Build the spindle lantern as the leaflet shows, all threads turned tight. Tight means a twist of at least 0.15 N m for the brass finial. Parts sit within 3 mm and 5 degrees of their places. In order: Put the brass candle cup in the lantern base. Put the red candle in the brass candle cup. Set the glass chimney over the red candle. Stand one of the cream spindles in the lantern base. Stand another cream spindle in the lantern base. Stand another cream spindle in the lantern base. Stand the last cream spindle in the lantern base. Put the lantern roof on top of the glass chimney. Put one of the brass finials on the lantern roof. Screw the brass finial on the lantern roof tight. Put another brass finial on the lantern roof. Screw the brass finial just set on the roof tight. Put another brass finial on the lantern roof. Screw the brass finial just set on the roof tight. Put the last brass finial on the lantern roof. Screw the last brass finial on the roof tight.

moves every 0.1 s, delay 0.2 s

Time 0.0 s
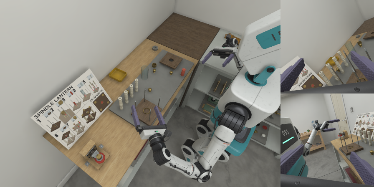C554 R619685446434507426435543562128e709732465 L507685364473507596589540522128e582730293

hold
R500497500 L500497500
R500490500e500491501 L500490500e500491500
R500482500e500482500 L500482500e500482500
R500478500e500478500 L501478500e500478500
R500479500e500479500 L500479500e500479500
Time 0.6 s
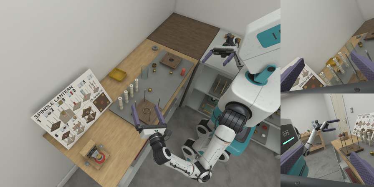C554 R619681446434507426435543562128e709728466 L507681364473507596589540522128e581726293

R500483500e501481497 L500483500e502481501
R500491500e501489497 L500491500e502489501
hold
hold
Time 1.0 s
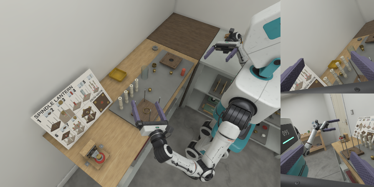C554 R619674446434507426435543562128e709720465 L507673364473507596589540522128e582718293

hold
hold
hold
B501500504
B503500513
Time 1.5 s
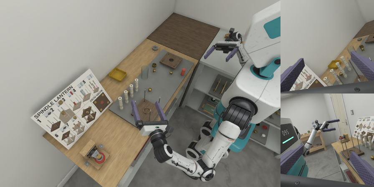C554 R619674446434507426435543562128e709720465 L507674364473507596589540522128e582718293

B505500525
B507500537
L500500499 B509500548
B511501557
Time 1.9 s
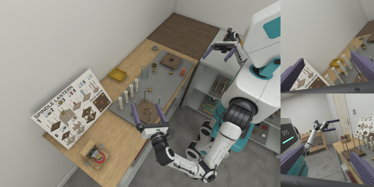C554 R614674445438507422432543559128e701720470 L506674357468507594588540527128e586718289

R499500499 L500500499 B513501564
B514501570
B514501573
L500500499 B514501575
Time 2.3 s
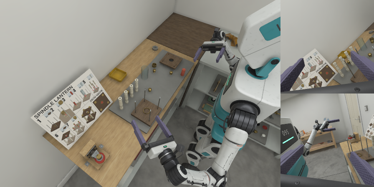C554 R597674439453507412422543545128e676720480 L508673333451507587581540542128e599718281

B514501575
B514501573
R500500500500500500500 B514501569
B512501563
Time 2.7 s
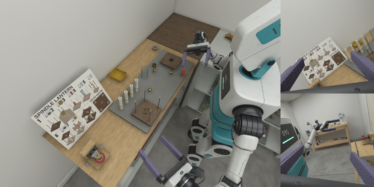C554 R578674427475507403414543526128e646720486 L516674303432507573569540560128e616718274

B511501555
L500500501 B509500545
R500500501 B507500535
B504500524
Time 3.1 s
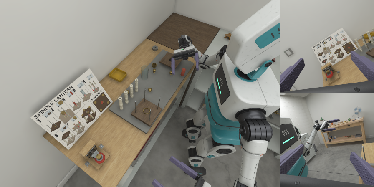C554 R564674415493507400410543509128e622720485 L526674281420507560557540572128e630718271

B502500512
L499500501
R500500501
hold
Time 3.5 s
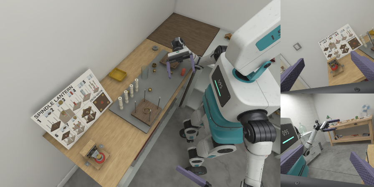C554 R561674411499507400410543504128e616720484 L531674275416507555552540575128e634718271

hold
R499500501
R496502504501502501500
R492503508502506501500
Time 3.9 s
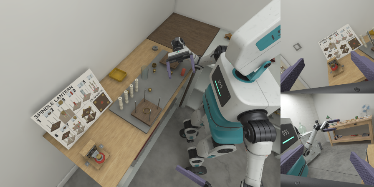C554 R561674411499507400410543504128e616720485 L530674276417507555553540575128e633718271

R486506515504510502500
R480508521506513502500
R476510525507515502500
R475510527507516502500
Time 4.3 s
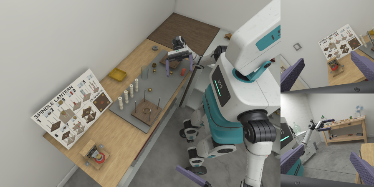C554 R556676416488511401410541516128e620719486 L530674276417507555553540575128e633718271

R476510528507516502500
R477510528508516501500
R479511530508517500500
R481511531508517500500
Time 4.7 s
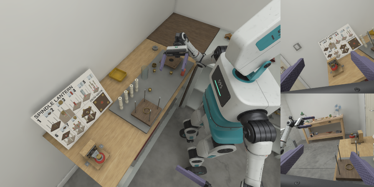C554 R545680428464521409416535541128e624717489 L530674276417507555553540575128e633718271

R482511532508516500500
R482510532508516499500
R483510533507517498500
R485511534507517498460
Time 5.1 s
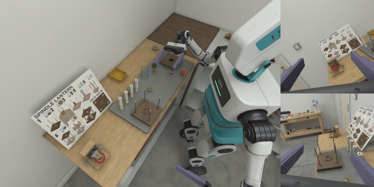C554 R537685443443532424430529565128e629716490 L530674276417507555553540575128e633718271

R487511535507516498460
R489510535507516497460
R491511536507517496500
R492510536507517496460e505497502
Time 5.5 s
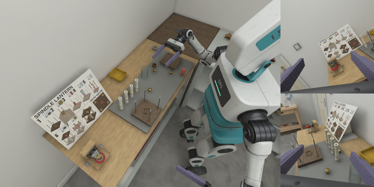C554 R531690458428541444449523583116e634714491 L530674276417507555553540575128e633718271

R493510536507516496474
R494510537506516495500
R497511537506517495500
R499511537506517494500
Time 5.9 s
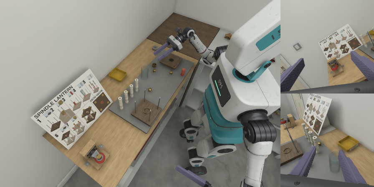C554 R528694474420550468473517595062e636712493 L530674276417507555553540575128e633718271

R501510537505516494500
R501510537504517494500
R501513534504517493500
R502518528504516493500
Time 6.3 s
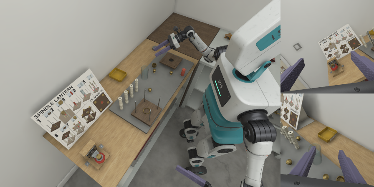C554 R527699491420559493499511599062e637710495 L530674276417507555553540575128e633718271

R502524519504516493500
R502529511503516493500
R502531506502515494500
R502530503501512495500
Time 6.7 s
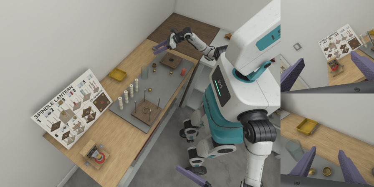C554 R528708501428567516525504597062e637708497 L530674276417507555553540575128e633718271

R502524501501507496500
R501516500500504498500
R500508500
hold
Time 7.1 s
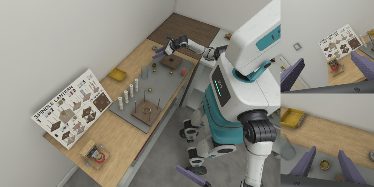C554 R529720503436571527539500592062e636709496 L530674276417507555553540575128e633718271

R500501500
hold
R500502500
R500513500
R501527500
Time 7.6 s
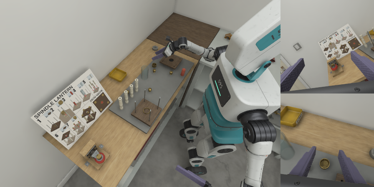C554 R529721503436572528540500592062e637710495 L530674276417507555553540575128e633718271

R501539500
R500544500501500500500
R500537499
R501524499
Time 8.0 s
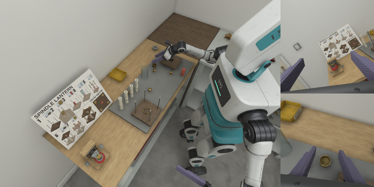C554 R529734503436572528540500592062e643714489 L530674276417507555553540575128e633718271

R501512500
hold
hold
hold
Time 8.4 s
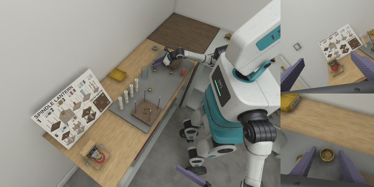C554 R529744503436572528540500592062e645716486 L530674276417507555553540575128e633718271

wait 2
R500499501
hold
R500500500
hold
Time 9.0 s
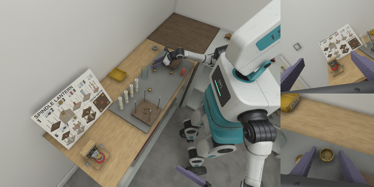C554 R529743503436572528540500592062e645715486 L530674276417507555553540575128e633718271

hold
R500500500500500499464
hold
hold
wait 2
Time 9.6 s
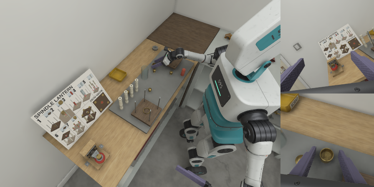C554 R529743503437572528540499592043e644715487 L530674276417507555553540575128e633718271

hold
R500498500
R500492500
R499482498500499501500
R498471491500496501500
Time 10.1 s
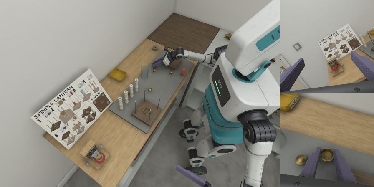C554 R529742503437572528540499592037e644715487 L530674276417507555553540575128e633718271

R497463483500493500500
R495461471500489499500e484486520
R493461463500486500500e480484521
R492463459500484500500
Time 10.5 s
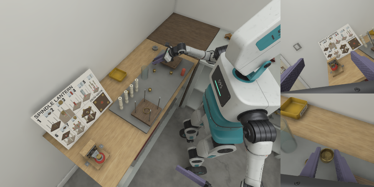C554 R528727495434572521530499595037e639711493 L530674276417507555553540575128e633718271

R492464457499483500500
R492465456499483500500
R492469455500483500500
R490480453500483500500
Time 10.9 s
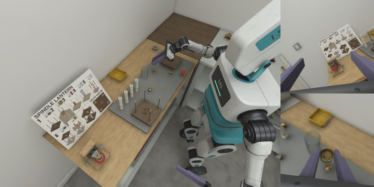C554 R524711476431572504506500600037e627703502 L530674276417507555553540575128e633718271

R488493451499482501500
R489504448499482501500
R492512446499483500500
R497515445499483500500
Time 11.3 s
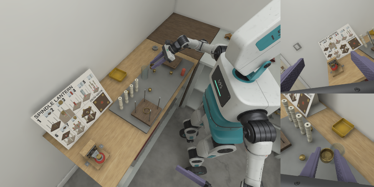C554 R520707455432572487480499598037e615696506 L530674276417507555553540575128e633718271

R503515444499482500500
R510514444499483501500
R514514445498483501500
R513514447499483500500
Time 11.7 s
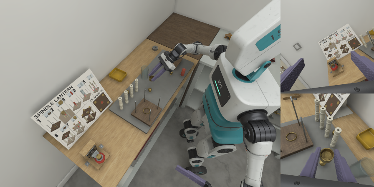C554 R521714431438572470456499590037e606701501 L530674276417507555553540575128e633718271

R508513449499483499500
R496513451499483500500
R485513452499483500500e472515470
R478513454500483500500
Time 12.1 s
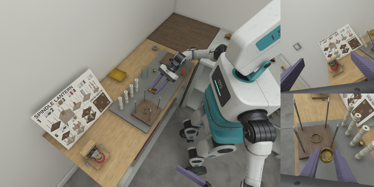C554 R523720408448572454434500575037e597708492 L530674276417507555553540575128e633718271

R477515457500484500500
R481519467499488501500
R487522478499492501500
R493519489
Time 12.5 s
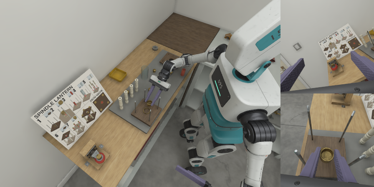C554 R514727390460572444419500558037e585712479 L530674275417507555553540575128e633718271

R498515496500499500500
R500508500
R500503501
hold
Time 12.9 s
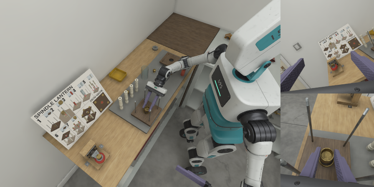C554 R512734387462572442416500555037e586714477 L530674276417507555553540575128e633718271

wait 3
R500501501
R499503501
R499506501
R500508500
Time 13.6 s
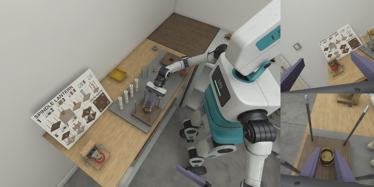C554 R512735388462572442417500555037e586714477 L530674276417507555553540575128e633718271

R500507500
R500505500
hold
R500501500
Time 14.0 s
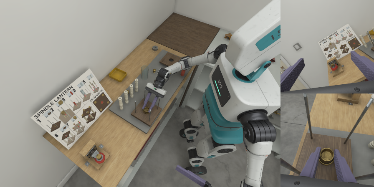C554 R512738388462572442417500555037e587714477 L530674276417507555553540575128e633718271

hold
hold
R500501500500500500513
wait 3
R500500500
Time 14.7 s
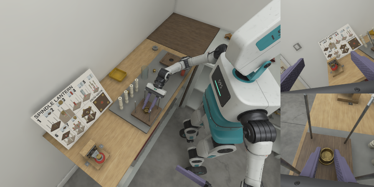C554 R512738388462572442417500555050e587715477 L530674276417507555553540575128e633718271

hold
R500495500
R500487500
R500475500
R500462500500501499500
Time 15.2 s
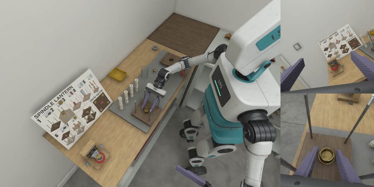C554 R512737388462572442417500555050e586714477 L530674276417507555553540575128e633718271

R500452501501502499500
R500447500502502499500
R500449502502503499500e471480489
R501452505502503498500e474479490
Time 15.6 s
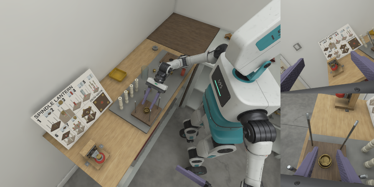C554 R512719388461573444418500557050e576707476 L530674276417507555553540575128e633718271

R504462514502503498500
R507476527502503499500
R511491539502503499500
R513501548501504498500
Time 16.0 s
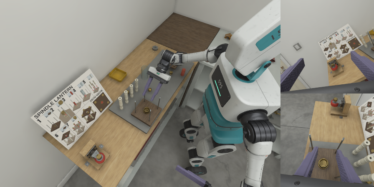C554 R513700392460575448421500561050e570699477 L530674275417507555553540575128e633718271

R516506551501504498500
R518507551502503498500e538499536
R521507550503503498504e541497534
R524508549503503498500e547494534
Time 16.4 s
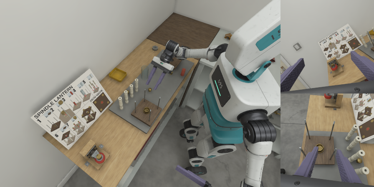C554 R520700414459577452424500565050e584698492 L530674276417507555553540575128e633718271

R527508547502503498500e552492530
R529508546502503498500e555494524
R532508544502503498500e553502513
R534508542502503498500e548514500
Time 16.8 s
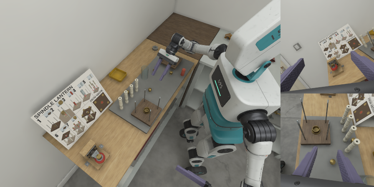C554 R531703435458579456428500569054e607695505 L530674276417507555553540575128e633718271

R537508540502504498500e544521490
R539509539502504497500e547514491
R542509536503504497500e553504492
R544508534503503497500e556499490
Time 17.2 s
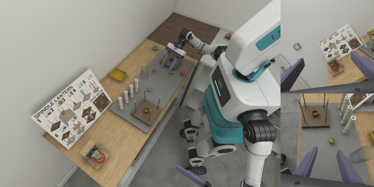C554 R547706453457581460432500573054e629703502 L530674276417507555553540575128e633718271

R545508532502503497500e557497486
R546508528502503497500e558494482
R547509526502504497500e560489476
R546511524502504497500e558486471
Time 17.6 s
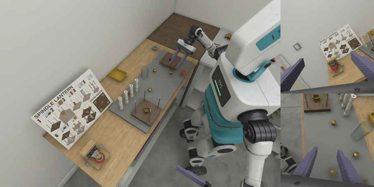C554 R566709467458583464435500576054e654703495 L530674276417507555553540575128e633718271

R539517520502503497500e545494468
R527524515502503498500e529504467
R515526509501502498500
R506523504
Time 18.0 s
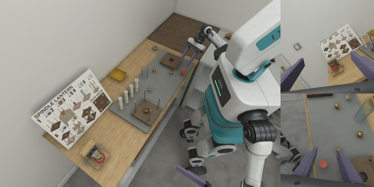C554 R584715476459585469439500580054e673701480 L530674276417507555553540575128e633718271

R502515502
hold
R500501500
hold
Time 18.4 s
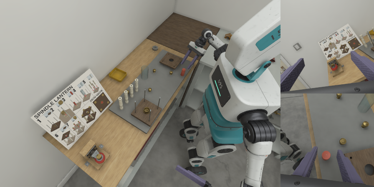C554 R587723478459586469440500580054e675703475 L530674276417507555553540575128e633718271

hold
R500500500500501500500
R500501500
R500506500
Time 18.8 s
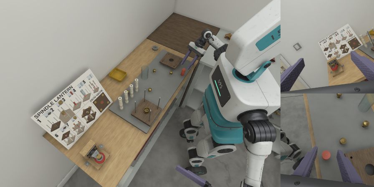C554 R587723478459586470440500580054e675703475 L530674276417507555553540575128e633718271

R500513500
R500522500
R499527499
R499524499
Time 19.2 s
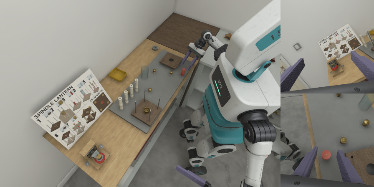C554 R587728478459586470441500581054e676704472 L530674276417507555553540575128e633718271

R500517500
R500508500
R500502500
hold
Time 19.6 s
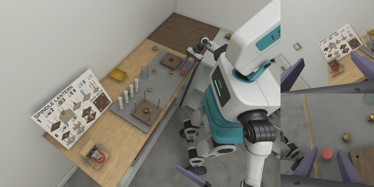C554 R587737477459586470441501581054e677706467 L530674276417507555553540575128e633718271

hold
R500500500500500500462
hold
hold
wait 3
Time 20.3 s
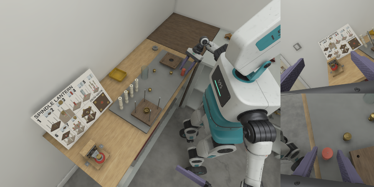C554 R587737477459586470441500581040e677706467 L530674276417507555553540575128e633718271

hold
hold
R499496500
R498489500
R491483498500499501500
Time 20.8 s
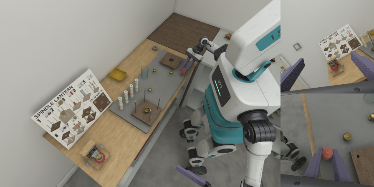C554 R587737477459586470441500581027e677706468 L530674276417507555553540575128e633718271

R479478496499498502500
R468480492498498502500
R459488486498498502500
R456496478
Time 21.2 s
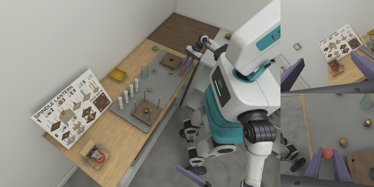C554 R580729476458585468439500580027e670706479 L530674276417507555553540575128e633718271

R458502471499500502500
R460506466499501502500
R461507464
R462508463500502501500
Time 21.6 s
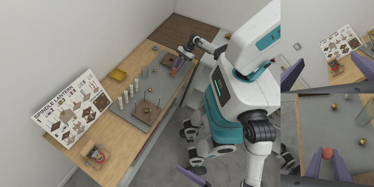C554 R562728466458584466438501579027e655706492 L530674276417507555553540575128e633718271

R462508463
R463505462e449499513
R465501463e446502506
R471491464499497501500e445502500
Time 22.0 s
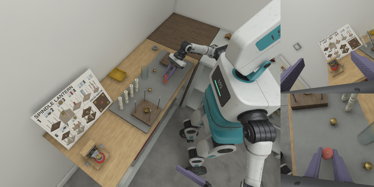C554 R545732450457584468440500580027e634704501 L530674276417507555553540575128e633718271

R480478464500492500500e444501496
R487468464500489500500e442498490
R492461465500488499500e441496486
R494459465501487499500e440490483
